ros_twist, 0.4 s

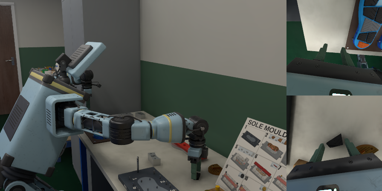R 459 -690 16, 0 -1 -100, 85 53 0, 65. L 362 250 124, 0 0 -100, -28 -96 0, 44. Base. Camera -315 -1472 584, 53 82 -21, 84 -55 -1

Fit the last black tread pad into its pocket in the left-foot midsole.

right_twist: {linear: {x: 0.000, y: 0.000, z: -0.013}, angular: {x: 0.00, y: 0.00, z: 0.00}}
right_gripper: {position: 0.065}
left_twist: {linear: {x: 0.000, y: 0.000, z: 0.000}, angular: {x: 0.00, y: 0.00, z: 0.00}}
left_gripper: {position: 0.044}
cmd_vel: {linear: {x: 0.000, y: 0.000}, angular: {z: 0.000}}
